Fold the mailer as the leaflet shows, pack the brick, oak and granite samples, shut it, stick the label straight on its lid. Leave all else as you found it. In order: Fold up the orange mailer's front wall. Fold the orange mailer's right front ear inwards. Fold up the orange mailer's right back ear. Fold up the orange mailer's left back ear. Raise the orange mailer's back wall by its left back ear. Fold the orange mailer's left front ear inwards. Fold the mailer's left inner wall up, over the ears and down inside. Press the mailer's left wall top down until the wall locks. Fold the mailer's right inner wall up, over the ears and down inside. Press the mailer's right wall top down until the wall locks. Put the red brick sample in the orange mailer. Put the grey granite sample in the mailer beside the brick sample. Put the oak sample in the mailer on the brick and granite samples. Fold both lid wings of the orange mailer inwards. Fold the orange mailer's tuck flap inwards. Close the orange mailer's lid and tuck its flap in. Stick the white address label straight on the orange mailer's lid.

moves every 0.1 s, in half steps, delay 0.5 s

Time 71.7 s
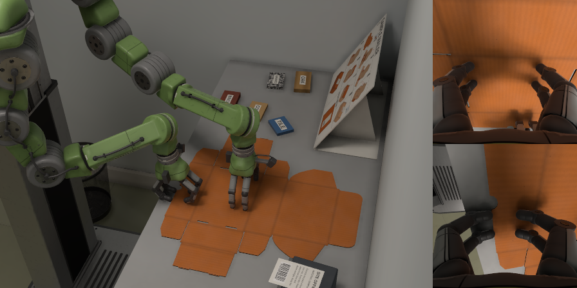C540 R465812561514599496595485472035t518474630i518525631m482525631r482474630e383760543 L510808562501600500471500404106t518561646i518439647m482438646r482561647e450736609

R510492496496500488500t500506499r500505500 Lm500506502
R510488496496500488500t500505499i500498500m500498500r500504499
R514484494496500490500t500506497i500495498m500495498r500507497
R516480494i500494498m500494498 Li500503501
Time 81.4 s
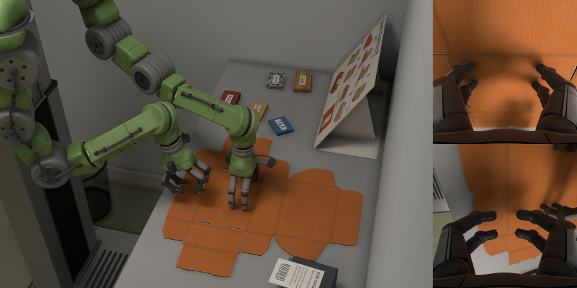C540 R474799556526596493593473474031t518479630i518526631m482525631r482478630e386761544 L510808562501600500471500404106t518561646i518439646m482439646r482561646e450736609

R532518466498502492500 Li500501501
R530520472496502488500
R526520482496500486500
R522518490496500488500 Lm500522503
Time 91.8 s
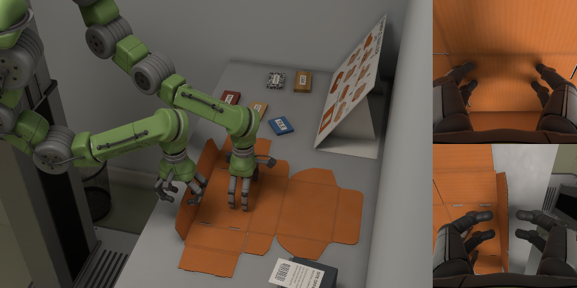C540 R469791539504600499403504525034t518475631i518525630m482525630r482475630e392747543 L510808562500600500471500404106t518561646i518439646m482440646r482560646e450736608

R500500492502560502500
R500500488502580502500
R500500488502592502500 Lm500515503
R500500488502594502500 Lr500491503
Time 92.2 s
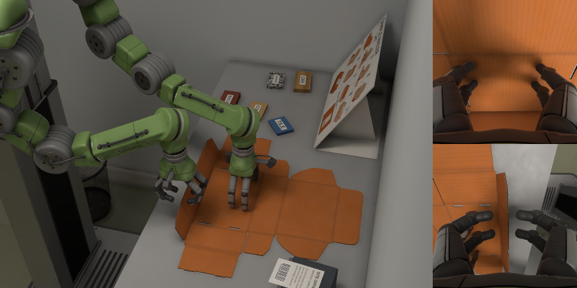C540 R469790539504600499404504527034t518475631i518525630m482525630r482475630e392747543 L510808562500600500471500404106t518561646i518439646m482440646r482560647e450736608

R500500488502594502500
R500500488502594502500 Lr500491502
R500500488502594502500
R500500488500594502500 Lm500514502r500492502
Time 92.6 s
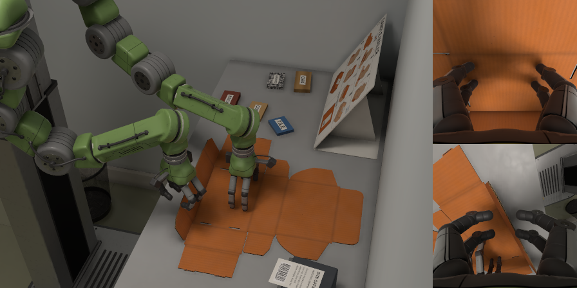C540 R468790537502600499427502569034t518475631i518525630m482525630r482475630e393748543 L510808562500600500471500404106t518561646i518439646m482440647r482560647e450736608

R498502488500594502500
R496504488502594502500
R496502488502594502500
R496504490500594502500
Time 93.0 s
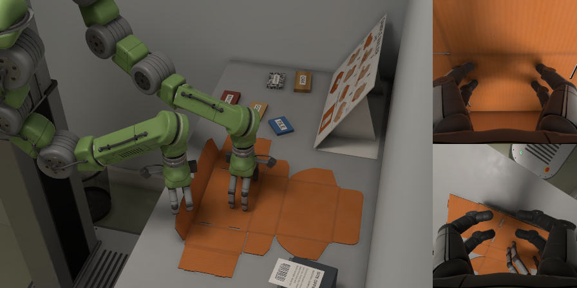C540 R467790535501600500490500599034t518475631i518525630m482525630r482475630e394751542 L510808562500600500471500404106t518561646i518439646m482440647r482560647e450736608

R498506490500594500500 Lr500492502
R500514488500592500500
R506536488500586502500 Lm500513502
R512560492500574502500
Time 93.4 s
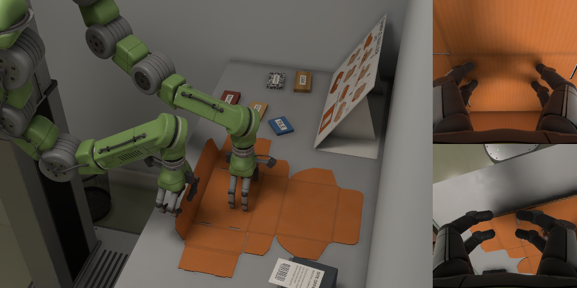C540 R466790532500600500564500577034t518475631i518525630m482525630r482475630e395754542 L510808562500600500471500404106t518561646i518439646m482440647r482560647e450736608

R524578492500550500500 Lr500493502
R530584492500524500500 Lm500513503
R528570494500508498500
R520548496 Li500500501
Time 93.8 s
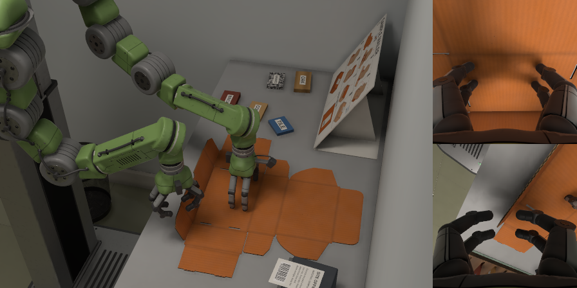C540 R466792530500600500596500527034t518475631i518525630m482525630r482475630e395757541 L510808562500600500471500404106t518561646i518439646m482440647r482560647e450736608

R510524498
hold
R502504500i500501501 Lr500494502
R502504500m500500501 Lm500512503
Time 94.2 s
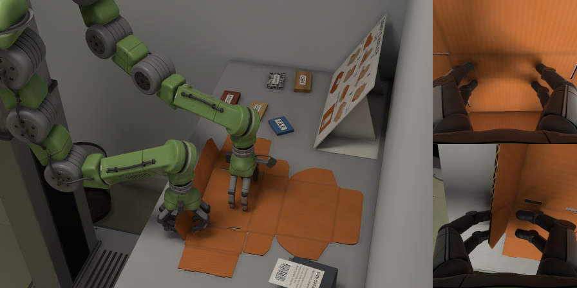C540 R470808528499600501600501496034t518475631i518525630m482525630r482475630e397761541 L510808562500600500471500404106t518561646i518439646m482440646r482560646e450736609

hold
R510500494498494502500m500501502
R520496490498488502500
R528494492500478502500i500502501 Lm500512503r500495502
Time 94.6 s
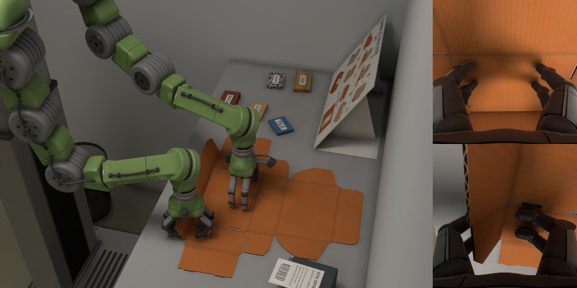C540 R472812528500600500600500495034t518475631i518524630m482525630r482475630e398762541 L510808562501600500471500404106t518561646i518439647m482440646r482560646e450736608

R528494498500470502500i500501500
R530492504500464500500m500500499
R528492506500462500500i500499500r500501500 Li500499500
R526494508500462500500
R524496510500462500500
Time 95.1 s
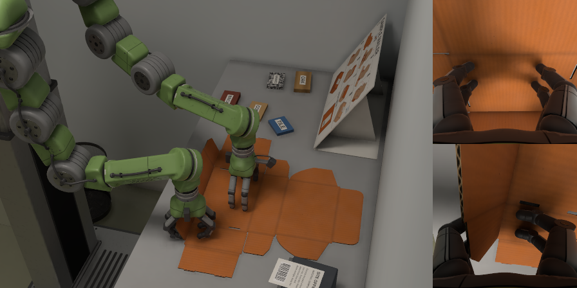C540 R474812526500600499600500500034t518475631i518525631m482525631r482475630e400761540 L510808562500600500471500404106t518561646i518439647m482440647r482560646e450736608

R522496514502462500500 Lr500496502
R520494516502464500500t500502499 Lm500511503
R518496518502464500500
R514498520504462500500t500503499
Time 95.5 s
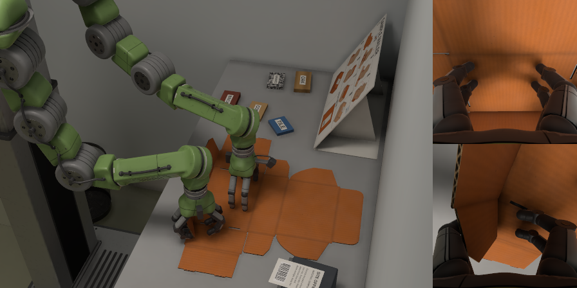C540 R479810527499600499597501524035t518474631i518526631m482525631r482474631e405760540 L510808562500600500471500404106t518561646i518439647m482440647r482560646e450736608

R510498524506462498500
R506498524506464498500t500504498
R502498524506464498500 Lr500497503
R502498524506462498500
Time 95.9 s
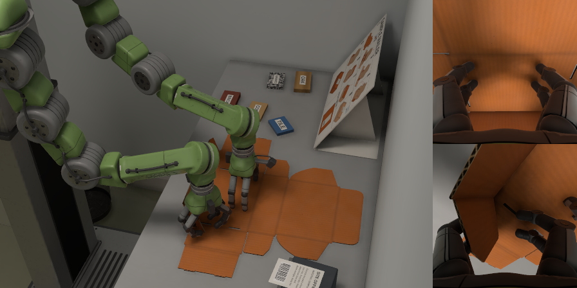C540 R483809530500600500586500550036t518473631i518525631m482525631r482475631e409759540 L510808562500600500471500404106t518561646i518439647m482440647r482560646e450736608

R504498524506462496500 Lr500497502
R504500526508464496500
R502500526508464496500 Li500501499
R502500528506464496500 Li500501499m500510502r500498501
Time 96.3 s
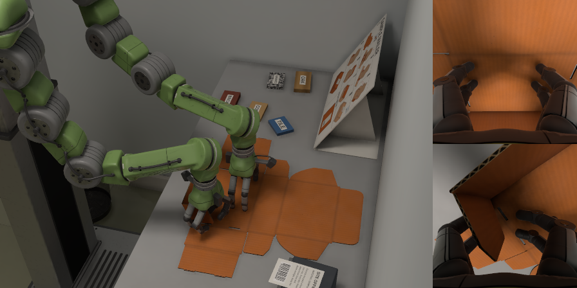C540 R485808534501600503569497573035t518474631i518525631m482525631r482475631e410758540 L510808562500600500471500404106t518561646i518439647m482440647r482560647e450736608

R506500530504476496500 Li500501500
R508502532502488498500 Li500499500
R504504528
R500504522t500501500
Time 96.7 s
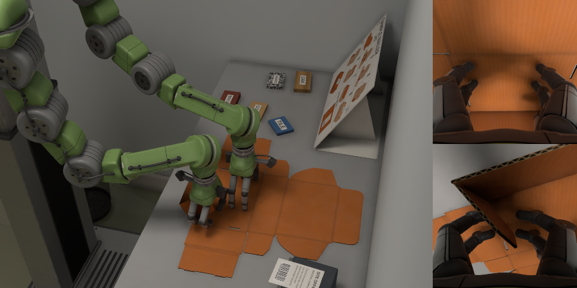C540 R485808540502600509542491590034t518475630i518525631m482525631r482475631e409758541 L510808562500600500471500404107t518561646i518439647m482440647r482560647e450736608

Rt500500501 Lm500509502
Lm500508502
R502500486 Lm500508503
R502500470500502500500t500499501
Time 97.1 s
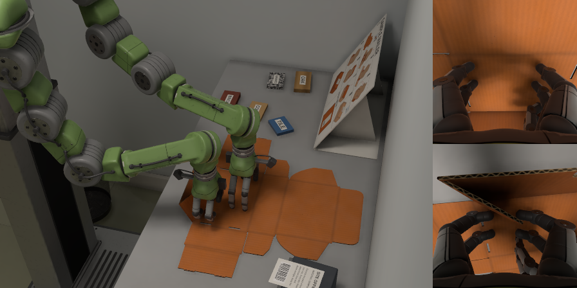C540 R486807546503599512528488595033t518476630i518525631m482525631r482475631e409758542 L510808562500600500471500404106t518561646i518439646m482440647r482561647e450736608

R500500464498512502500
R498502464496524504500 Lm500508503
R498504466494534506500t500499500 Lm500508503r500498501
R502504468494536506500t500498500i500501500r500499500
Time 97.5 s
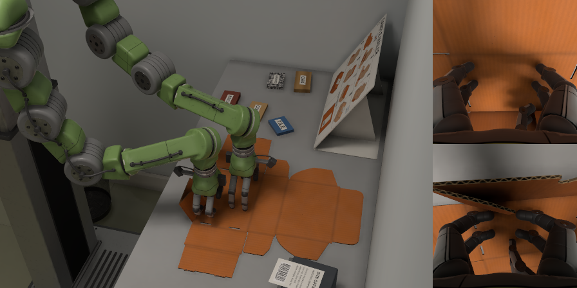C540 R486808549503599511527488595032t518477630i518525631m482525631r482475631e409758543 L510808562500600500471500404106t518561646i518439646m482440646r482561647e450736609

R512498466500514500500 Lr500499501
R522490462506486496500
R528488458510472494500 Lm500507502
R534488454510470494500
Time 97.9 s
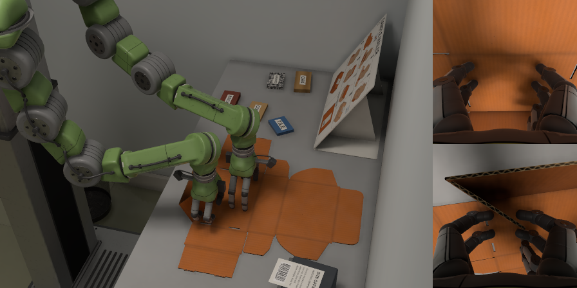C540 R486807542502599510536490593033t518476631i518525631m482525631r482475631e409758541 L510808562500600500471500404106t518561646i518439646m482440647r482560647e450736608

R546492448508474494500
R560496442506480496500
R570500443504488498500
R574504447502494498500
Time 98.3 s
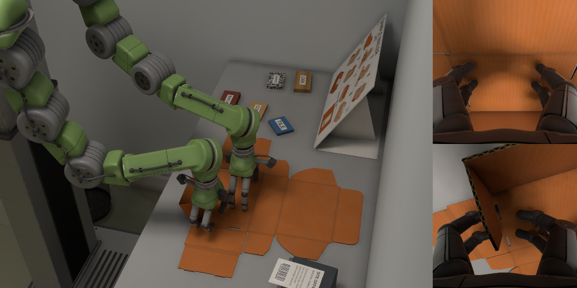C540 R488807535503599510545490589036t518474631i518526631m482525631r482474631e411757539 L510808562500600500471500404106t518561646i518439646m482440647r482560646e450736608

R572510451 Lr500500501
R568512457 Lr500500501
R546516472 Lm500506503r500500502
R524520488
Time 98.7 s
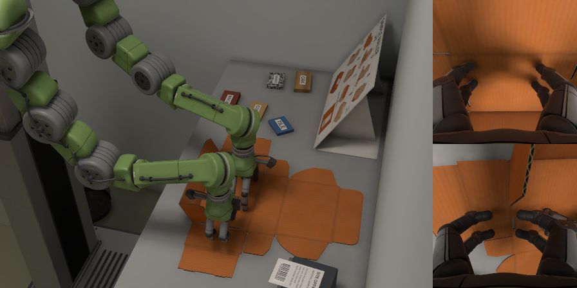C540 R497805524503598517527482595036t518474631i518526631m482525631r482474631e422752533 L510808562500600500471500404106t518561646i518439646m482440647r482560646e450736608

hold
R504506500 Lm500506502
Lr500501501
hold
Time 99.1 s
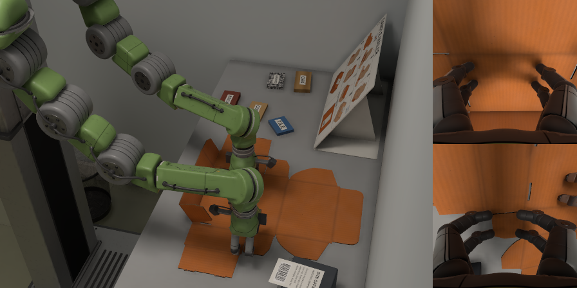C540 R512806513503598519524481595036t518474631i518526631m482525631r482474631e438741525 L510808562500600500471500404106t518561646i518439646m482440647r482560646e450736608

hold
Lr500501501
R502504500 Lm500505502
R502512500500502498500
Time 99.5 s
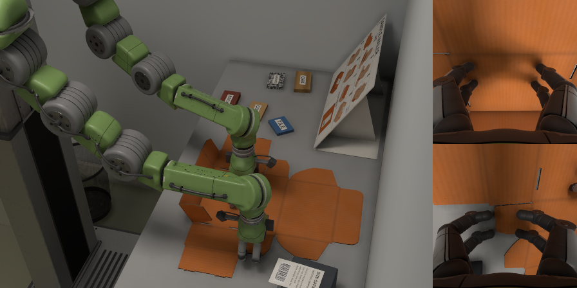C540 R515809511504598519524481595036t518474631i518526631m482525631r482474631e441737524 L510808562500600500471500404106t518561646i518439646m482440647r482560647e450736608

R502516502 Lr500502501
R502516502
R504510506
R504504512
R504504514 Lr500502500
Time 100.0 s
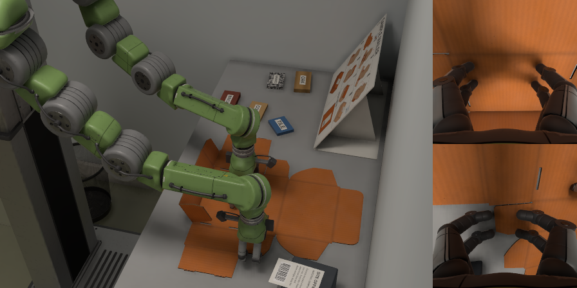C540 R515809511504598518524481595036t518474631i518526631m482525631r482474631e440738524 L510808562500600500471500404106t518561646i518439646m482440647r482560647e450736608

R504504512t500501500 Lm500504501
Lr500503500
R502502508t500503500r500503500
R502500508t500504500 Lm500505502
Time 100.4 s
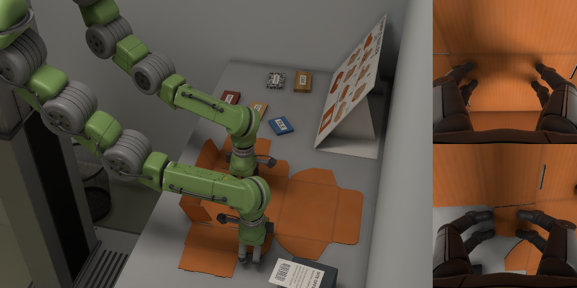C540 R516812512505598518525481595036t518474631i518526631m482525631r482474631e441738524 L510808562500600500471500404106t518561646i518439646m482440647r482560647e450736608

R502498508t500505499 Li500501501r500504501
R502494508t500506499r500505499
R502488510t500507498
R504484514r500506498 Lr500505501
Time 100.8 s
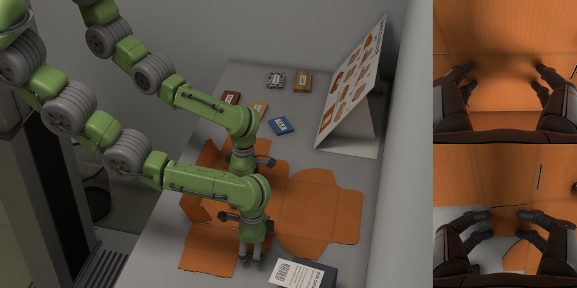C540 R516811513505598518525482595038t518471631i518526631m482525631r482472631e441738525 L510808562500600500471500404106t518561646i518439646m482439646r482559646e450736608

R504482518t500508497
R506478522t500509497r500507498
R508474528r500507497 Lr500506500
R508472534t500510496r500508497 Lm500506503
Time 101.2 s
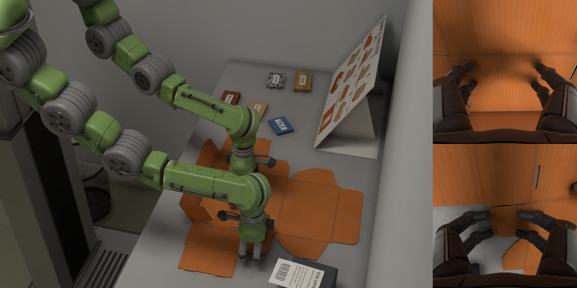C540 R516810513505598518525481595039t518471632i518526631m482525631r482471632e440738525 L510808562500600500471500404106t518561646i518439646m482439646r482560646e450736609

R510472542t500506498i500499500m500499500r500505498 Lr500507500
R512478548i500495499m500496499r500505499
R512484550i500494498m500494498r500505500
R514492552 Lr500508499
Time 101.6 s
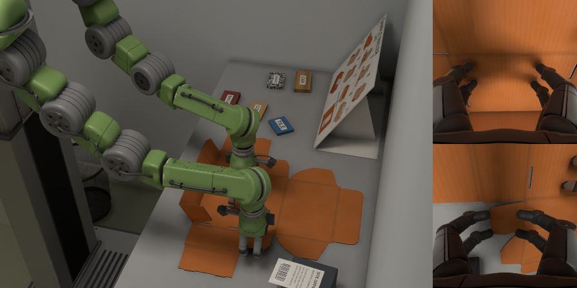C540 R516806514505598517525482595039t518471632i518526631m482525631r482471632e440739526 L510808562500600499471500404107t518561646i518439646m482439646r482559647e450736609

R514500552r500504501 Lm500505502
R512508548i500501500m500501500r500500502
R510516540506500500500m500502501
R508524534t500497503i500503501m500503501r500497503 Lm500503501
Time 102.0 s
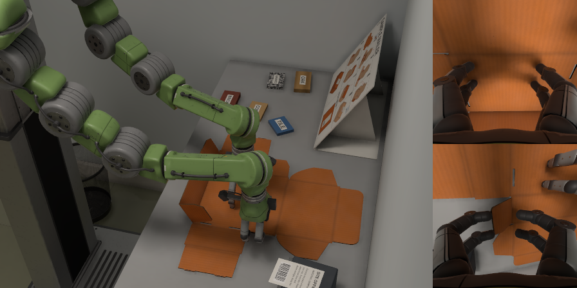C540 R518798520506598517525482595035t519474629i518524631m482524630r482475628e440738528 L510808562500600500472500404106t518561646i518439647m482439647r482559647e450736609

R508534532t500496503m500503501r500495503 Lm500502501
R510538532t500497502i500503501m500503501r500495502
R508536528t500497501i500503501m500503501r500495502 Lm500502502r500505500
R508536522i500503501 Lm500501502
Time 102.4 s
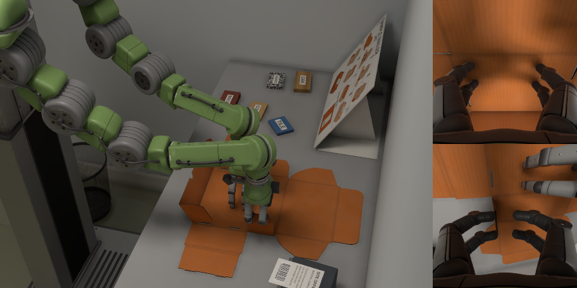C540 R520795530505598518525482595025t518479627i518520629m482520629r482480627e442738533 L510808563500600501472501404106t518561646i518440647m482441647r482562647e450736608

R506536514r500498500
R504530508m500501500 Lm500501501
Li500500499
R500500498 Lm500501501
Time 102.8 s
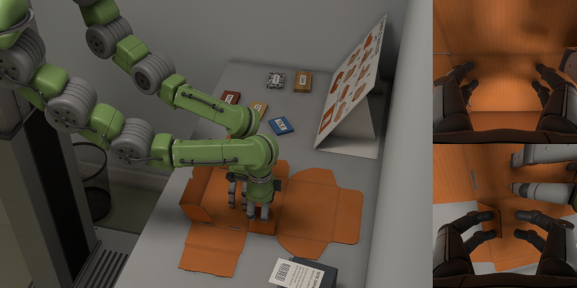C540 R522800537505598520525480595031t519476630i518523630m482523630r482477630e443738535 L510808563500600500472500404106t518561646i518439647m482441647r482561646e450736609

R500486494r500500501
R498474488r500501500
R496464480 Li500500501m500500502
R492466466t500501500
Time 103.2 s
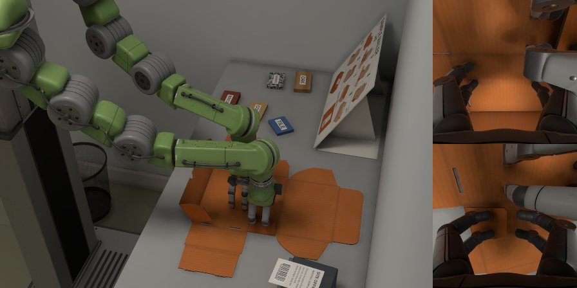C540 R523807541505598520525479595036t519474631i518526631m482525630r482474630e444737537 L510808562500600500472500404106t518561646i518439647m482440647r482561647e450736608

R490474452
R486486446498500502500
R488492448496500502500
R492496462494500502500 Li500501500m500500501
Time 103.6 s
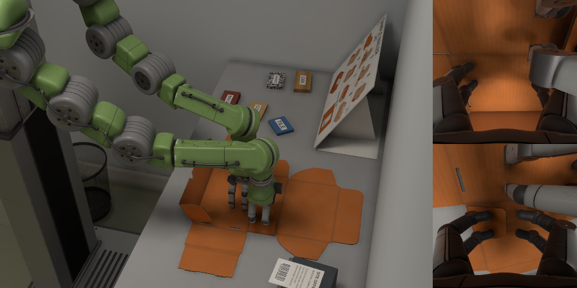C540 R523804540506598520525479595036t519474631i518526631m482526631r482474631e443738536 L510808562500600500472500404106t518561646i518439646m482440646r482561647e450736609

R496500482
Lr500507499
R502502500 Lm500499501
hold
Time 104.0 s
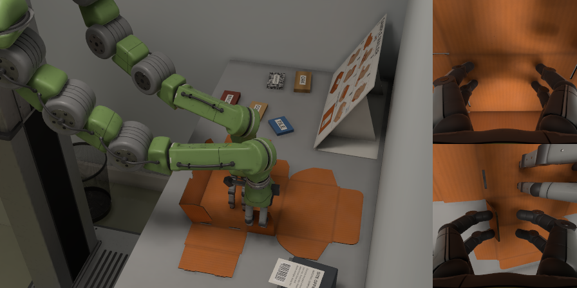C540 R520798531506598519525480595035t519474631i518526631m482526631r482474630e441739532 L510808562500600500472500404107t518561646i518439647m482440647r482560647e450736608

hold
L486524510i500502500
L486502512t500497500i500504500m500503501r500500501
L492484520t500491500i500508500m500509500r500489500
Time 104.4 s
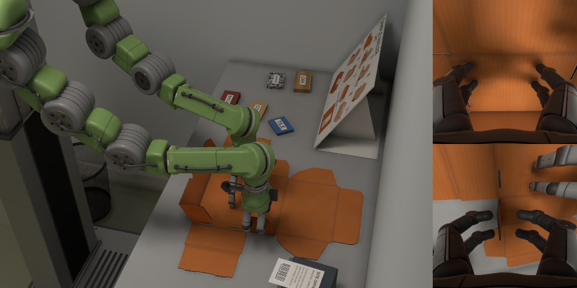C540 R519798525505598517525482595035t519475631i518526631m482526631r482474630e441739531 L510808562500600500472500404107t518561646i518439647m482440647r482560647e450736608

R496494502t500497500i500503500m500503500r500497500 L502470530t500487500i500512500m500511499
R486480506t500492502i500508503m500509503r500492503 L512466536494500498500i500512500m500510499r500488500
R476466512t500489507i500514510m500514510r500486510 L520478540494498500500t500495500i500512496m500511497r500488499
R466464534494500502500t500484515i500512514m500512514r500488514 L530488540494498502500t500497500i500512491m500513492r500487494
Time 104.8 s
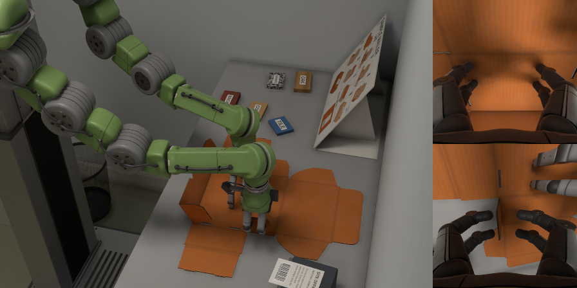C540 R519798525505598517525482595035t519475631i518526631m482526631r482474630e441739531 L509808563499600501471501404105t519561646i518440646m482439647r482565646e449737609

R458472558490498504500t500487513i500513512m500512512r500487512 L536496538494498502500t500496500i500513486m500513487r500487490
R455484576486498506500 L536500538494498502500t500493496i500512488m500512487r500487486
R455494584484500506500i500504502 L534502538494500502500t500491493i500511493m500511492r500489490
R457506584486500506500 L534500538492500502500t500491489i500503497m500504496r500491494
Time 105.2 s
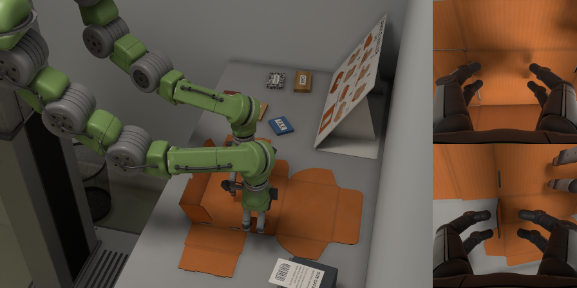C540 R518796526505598517525482595045t519469632i518531633m482531633r482469632e440740531 L511803569500600498471499404081t519549646i518452646m482451646r482551646e447737613

R459520576488500506500 L534500538492498502500t500488488i500503499m500503499r500498498
R472550550490500504500 L536500538494498500500t500490492i500502500m500502500r500497500
R486574524 L536502536494498500500t500493496i500501500m500501500r500499500
R496570508 L534502536492498502500t500496503i500513495m500513495r500486495
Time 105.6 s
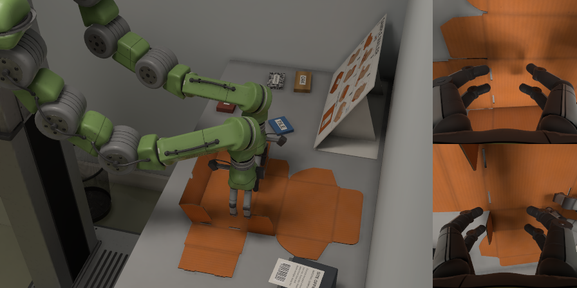C540 R509790538503600509525491596075t519455647i518546647m482546646r482454646e433745538 L519802577498600494473494404057t518542644i518469632m482468632r482533634e451736616

R500552500 L534500534492498502500t500507503i500501500m500501500r500499500
R498536500 L530502532494498500500t500500499
R496524500 L526504528496498500500t500498496
R496520500 L518510522496500500500t500495497
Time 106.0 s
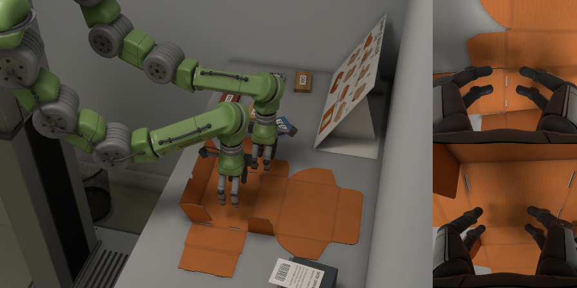C540 R502798551500600500525500597076t519454647i518546647m482546647r482454646e427749546 L527802585497599489474488404039t518529631i518473631m482473631r482527631e456735620

R496526498m500501500 L512516514
R496530498 L506522504
R494534496i500501501m500502500r500502501 L504520498500498500500
R494534496 L504514496
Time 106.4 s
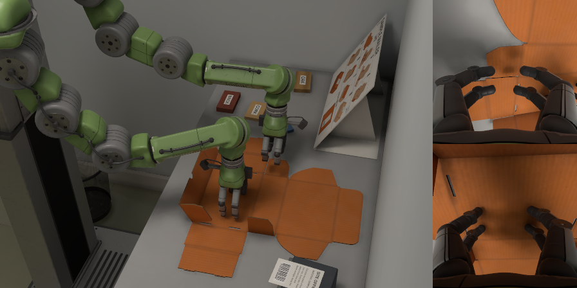C540 R503808552500600500525500597076t519454647i518546646m482545646r482453646e426751546 L534803592495598483475483405038t518529633i518476630m482476630r482524630e462733623

Ri500502502m500503501r500503502 L504510498500500500500
hold
Rm500504501r500504501
Rr500504502 L502502498
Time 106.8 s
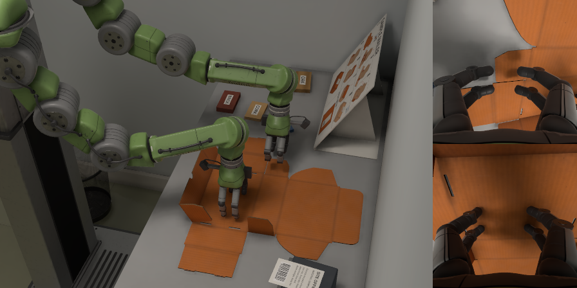C540 R503808552501600500525500597076t519454646i518545646m482544646r482452646e426751546 L536806595495598482475481405035t518526631i518475631m482474630r482525631e465732624

Ri500503502
Rm500505501r500504502
Rr500505502
Rt499499500 L504504498
Ri500503502m500505501 L508504496
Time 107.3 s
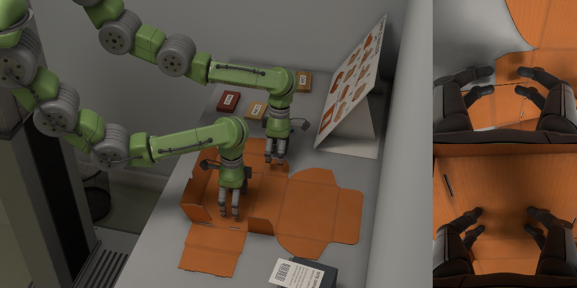C540 R503808552501600500525499597076t519454646i518545646m482545646r482452646e426751546 L536808595496598481476481405035t518526631i518475631m482474630r482525631e466732624

hold
Rr500505502 L504504498
Rm500506500
Rt501500501
Rr500505502 L504504500
L504514502
